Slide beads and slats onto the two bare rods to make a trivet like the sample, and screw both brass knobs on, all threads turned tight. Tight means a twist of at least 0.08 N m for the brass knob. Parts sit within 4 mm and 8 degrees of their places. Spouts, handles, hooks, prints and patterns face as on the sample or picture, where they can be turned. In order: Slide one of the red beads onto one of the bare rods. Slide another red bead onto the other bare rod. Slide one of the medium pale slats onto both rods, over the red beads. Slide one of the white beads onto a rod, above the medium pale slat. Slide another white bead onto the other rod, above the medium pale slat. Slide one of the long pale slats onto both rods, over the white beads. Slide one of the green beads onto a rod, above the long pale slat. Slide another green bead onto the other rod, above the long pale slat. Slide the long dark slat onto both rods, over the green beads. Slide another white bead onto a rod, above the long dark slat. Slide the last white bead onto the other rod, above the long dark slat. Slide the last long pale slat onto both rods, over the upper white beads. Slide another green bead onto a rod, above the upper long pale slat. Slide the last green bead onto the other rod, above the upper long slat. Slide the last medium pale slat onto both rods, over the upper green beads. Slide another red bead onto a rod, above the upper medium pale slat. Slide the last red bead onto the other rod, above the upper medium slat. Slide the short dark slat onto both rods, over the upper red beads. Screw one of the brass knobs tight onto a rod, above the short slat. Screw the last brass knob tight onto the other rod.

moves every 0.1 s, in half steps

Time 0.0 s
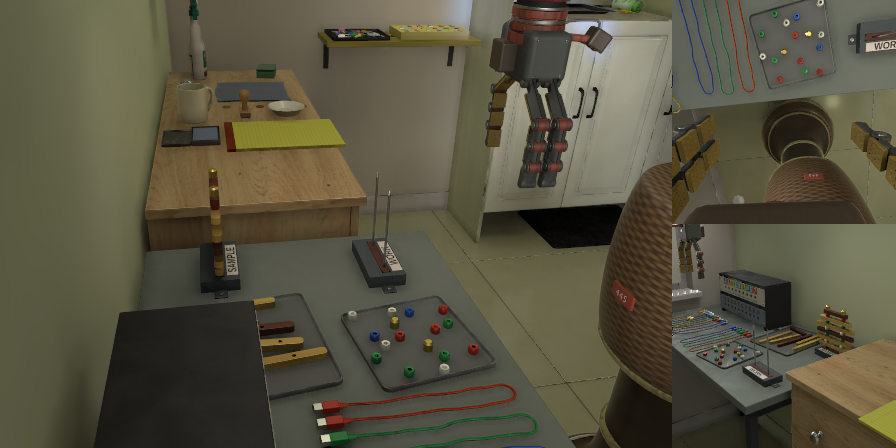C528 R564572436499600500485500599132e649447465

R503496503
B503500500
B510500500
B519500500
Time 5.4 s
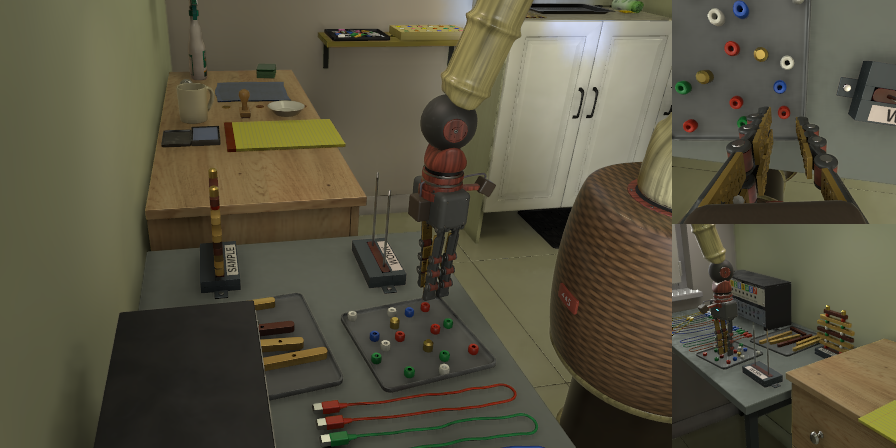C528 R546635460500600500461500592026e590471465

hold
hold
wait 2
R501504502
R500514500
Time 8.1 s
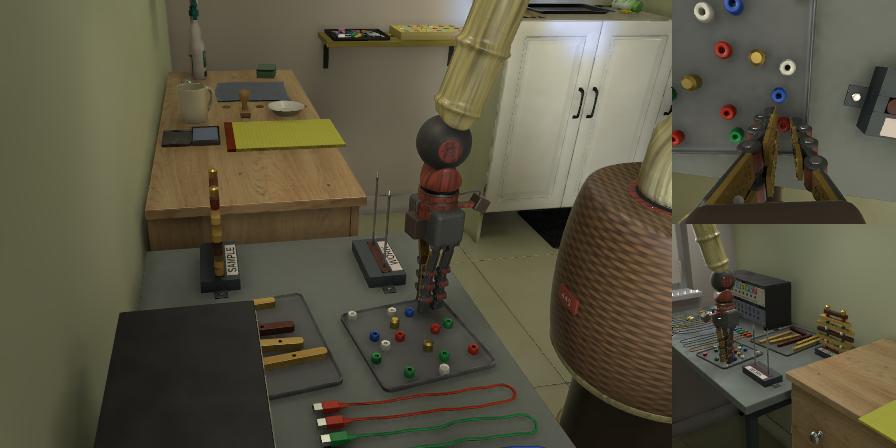C528 R546642460500600500460500591013e585476464

R501440502500502500500
R500416503500504500500
R496396508500506500500
R493388513500510500500
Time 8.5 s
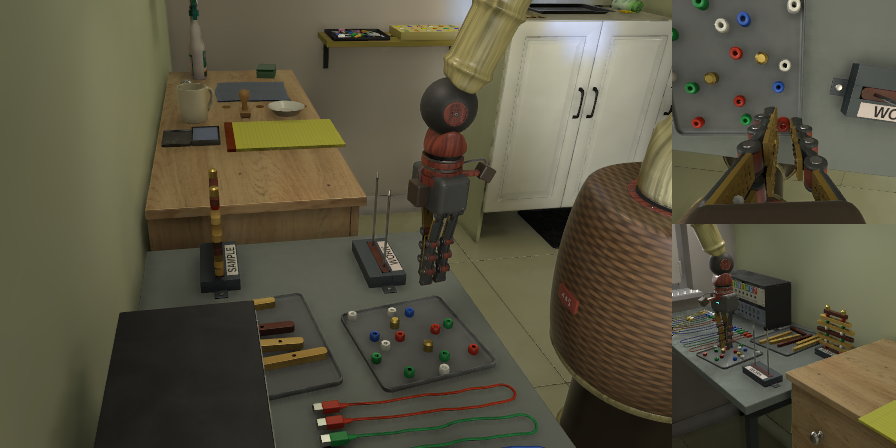C528 R545626461499600500462500592013e596465466

R488386520500512497500
R483388527500512497500
R476396540502512499500
R469402551500512500500
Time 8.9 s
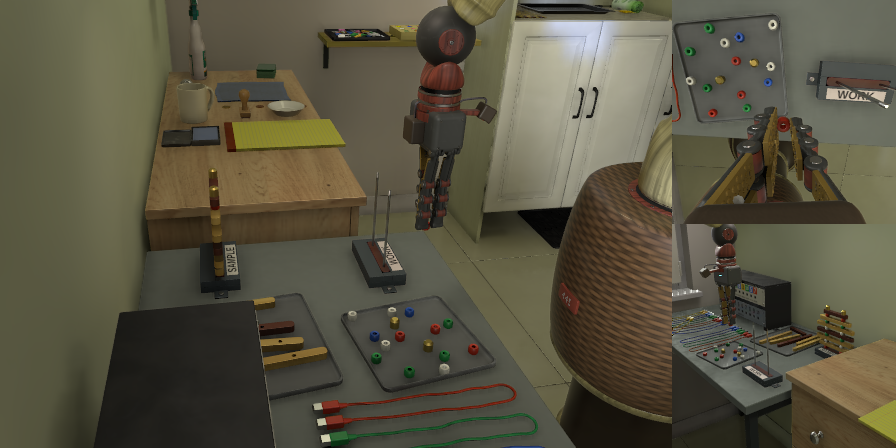C528 R542603466499600500470500595013e610455469

R464412563500512500500
R457422571500510500500
R455436575502508499500
R459450570502506499500
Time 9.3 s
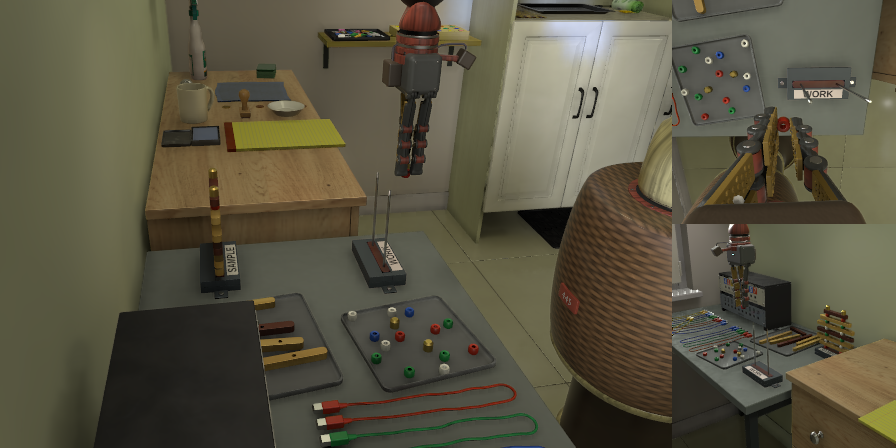C528 R534588478499600499476501597013e614451474

R472480548
R488504523
R498510507
hold
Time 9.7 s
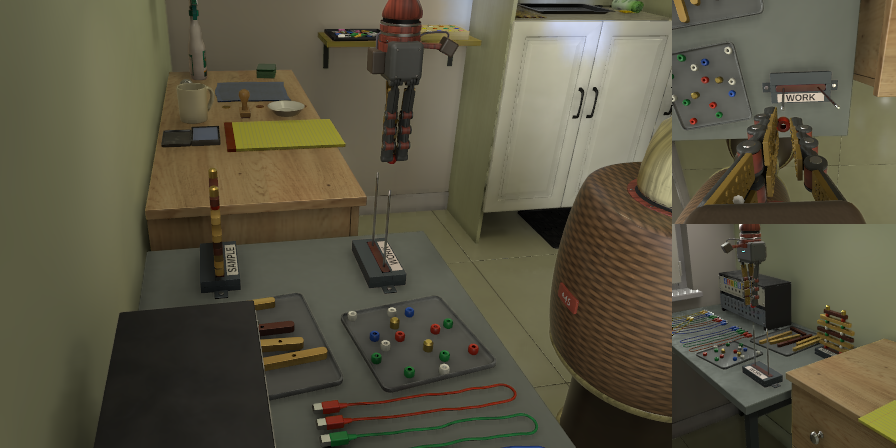C528 R529586487500600500478500598013e611452476

R503496500
hold
R503498500
R502508499
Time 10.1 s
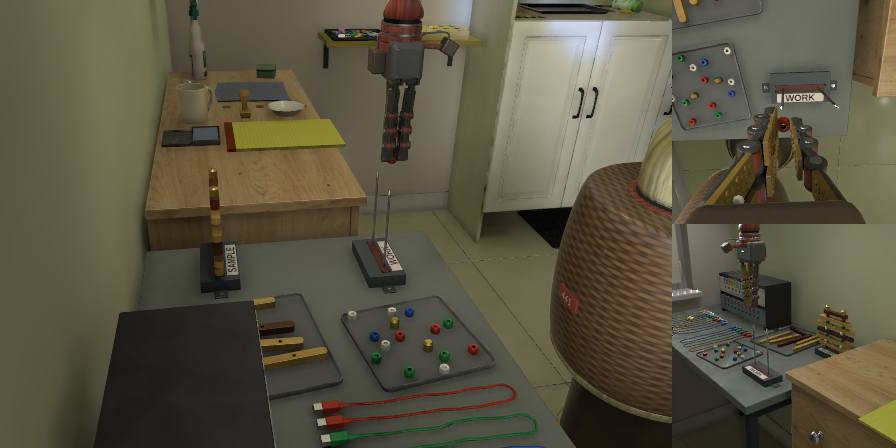C528 R529585487500600500478500598013e611452476

R503520497
R503536497
R504548499
R503542500
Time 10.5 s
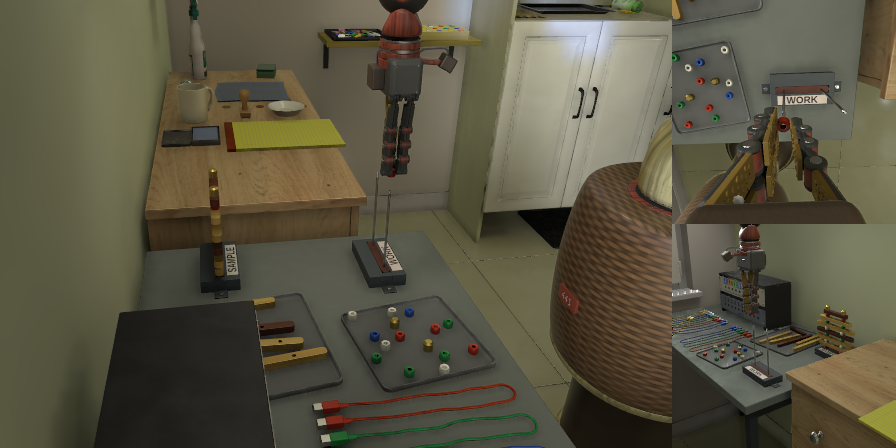C528 R529593486500600500478500598013e607455476

R503528500
R503518500
R506520501
R503528500
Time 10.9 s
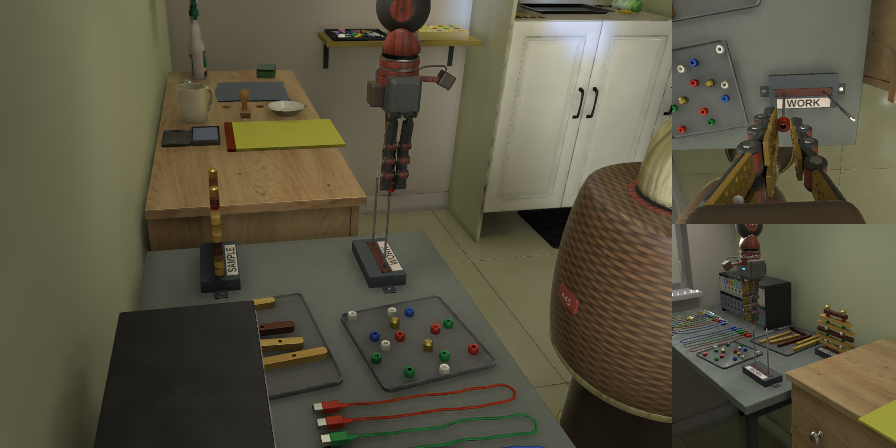C528 R530599486500600500478500598013e604457477

R500544500
R500566500
R501582502
R503590500
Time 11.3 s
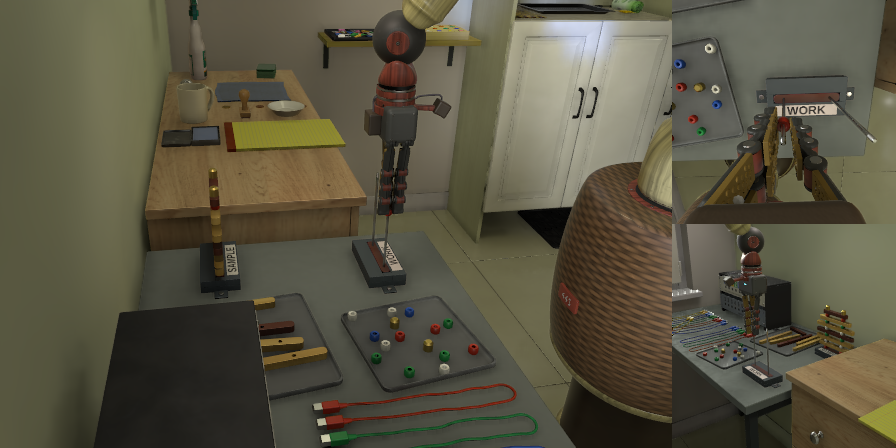C528 R529610486501600500478500598013e595463478

R504588499
R504578499
R504562499
R503540500
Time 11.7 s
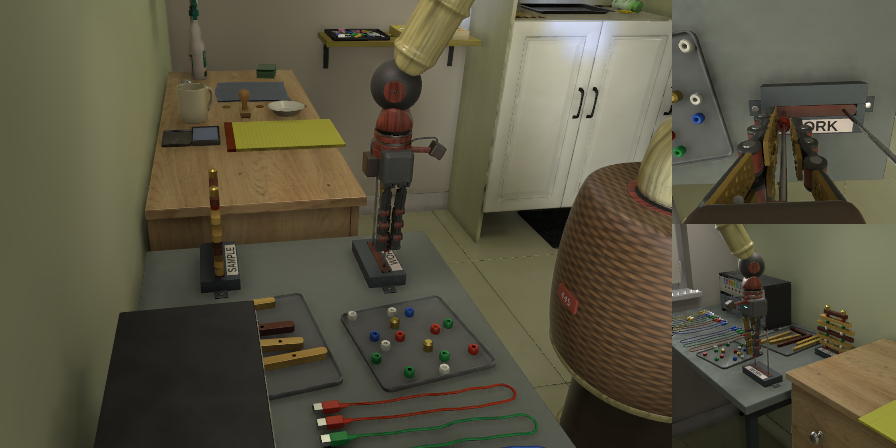C528 R529630486500600500478500598013e585472479

R503522500501502502513
hold
R503500500500500500500
hold
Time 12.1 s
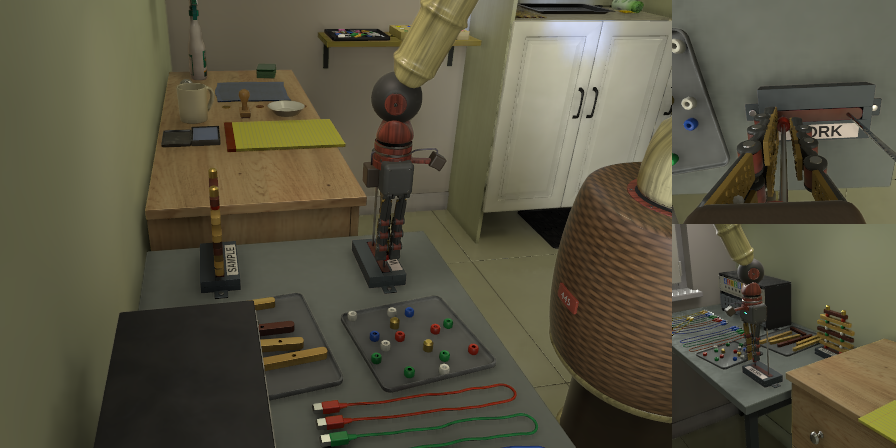C528 R529633486500600500479500598013e583474479

hold
hold
hold
R502496499
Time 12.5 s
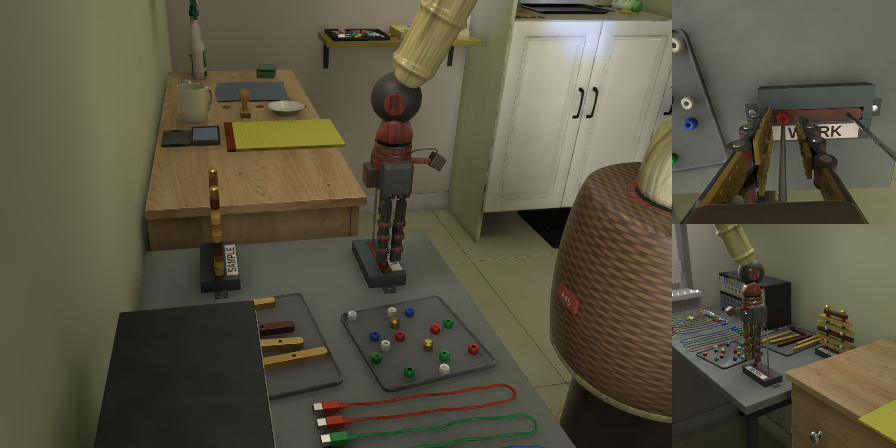C528 R529633487500600500479500598026e583475479

hold
hold
hold
hold
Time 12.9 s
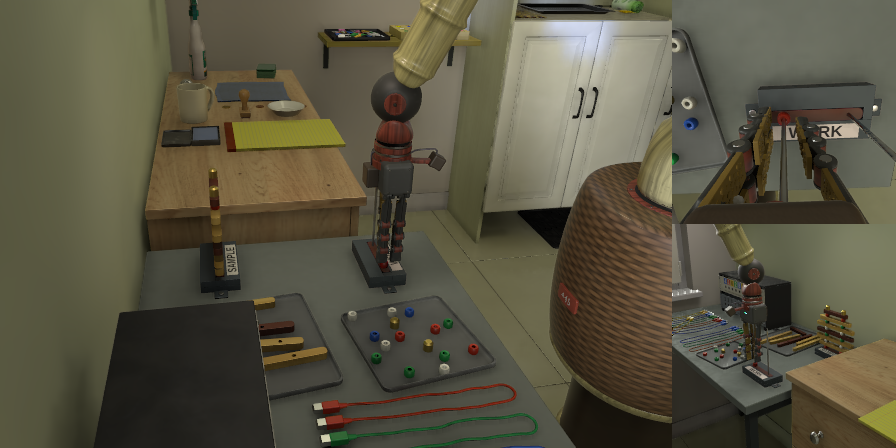C528 R529633486500600500479500598026e583474479

hold
hold
hold
R502484499
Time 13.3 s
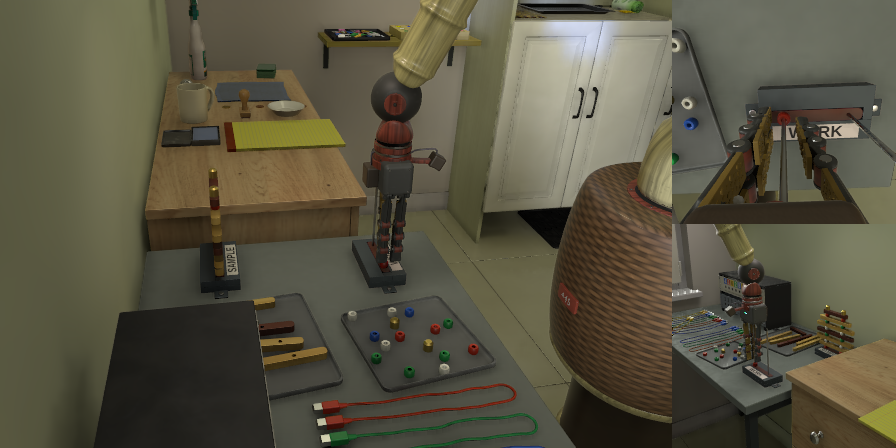C528 R529633486500600500479500598026e583474479

R502468499
R503444500
R503422500
R503402500
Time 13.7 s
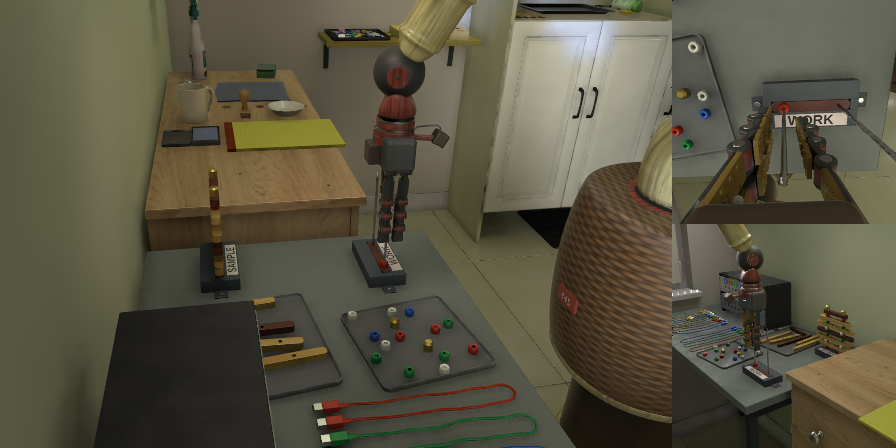C528 R529620486500600500479500598026e590468478

R502392499
R502390499
R502392496
R511406473
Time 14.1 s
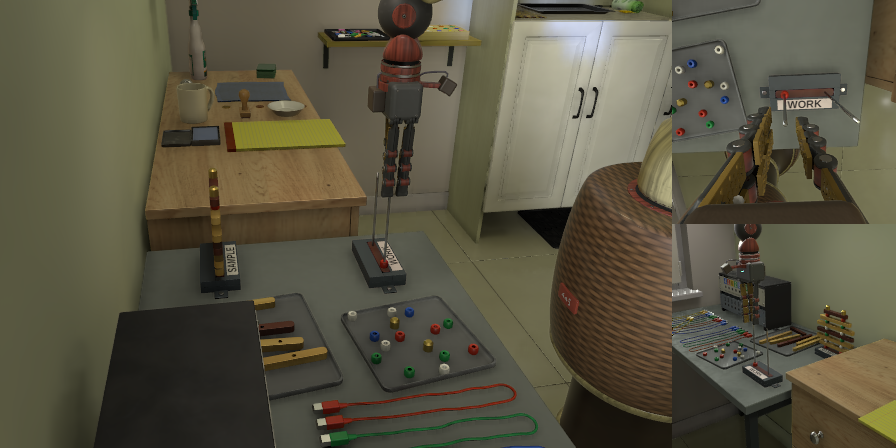C528 R530600486499600500479500598026e603457476

R524424444
R538454420
R544480405
R546504401
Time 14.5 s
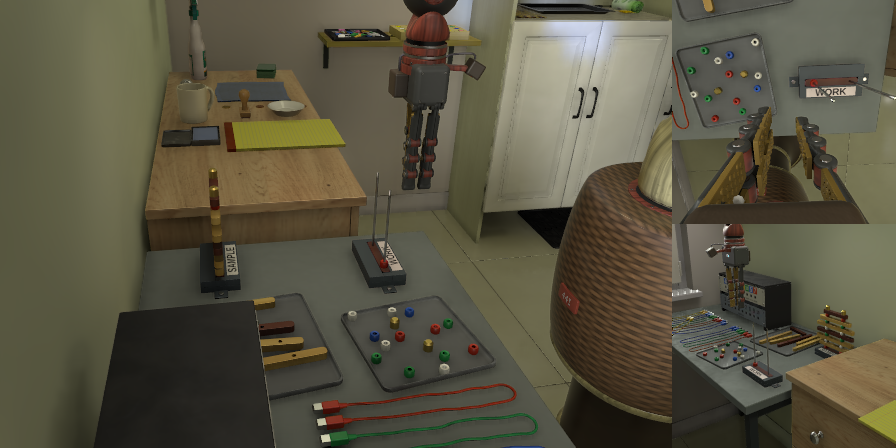C528 R538590468500600501479499598026e615451470

R542522406
R540546416
R534568428
R529584443
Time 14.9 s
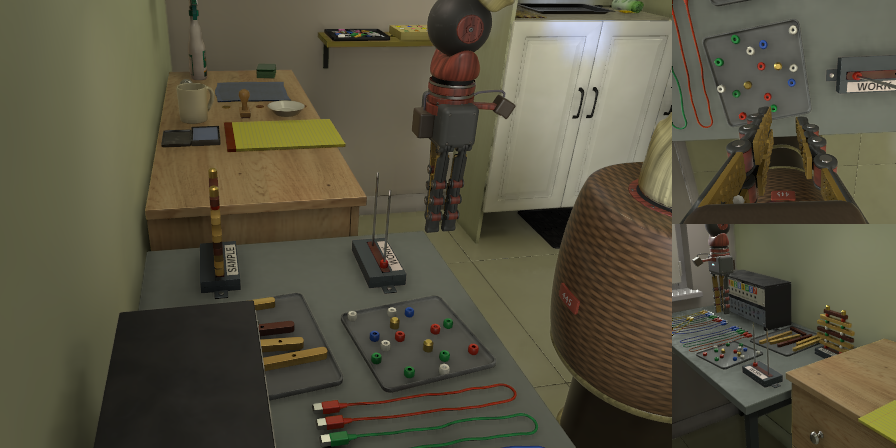C528 R545601451500600501479499598026e614453464

R523596458
R516602472
R512604483
R508598491
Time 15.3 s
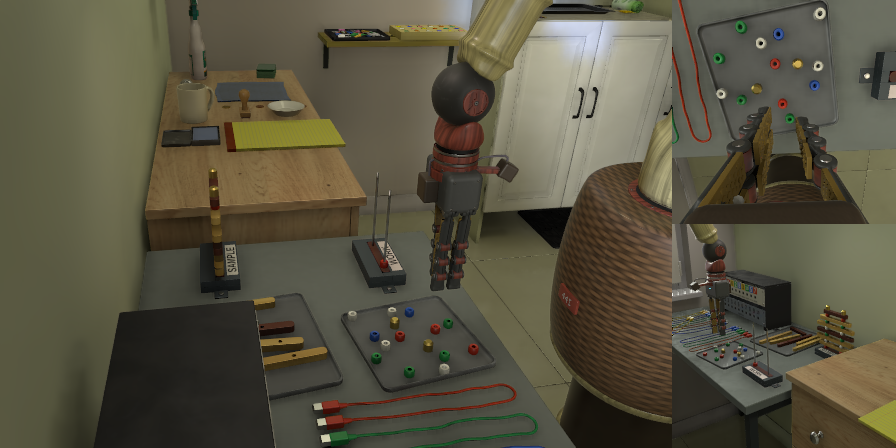C528 R547623445501600501479499598026e601462458

R506586495
R504562499
R504538502
R503516503
